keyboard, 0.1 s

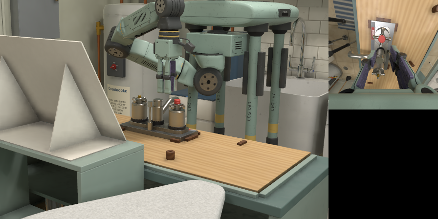R 16 242 1409, 0 100 0, -50 0 -87, 36. Camera 412, 0 22 98, 100 -2 0

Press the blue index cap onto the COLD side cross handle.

> a21 f1 w9
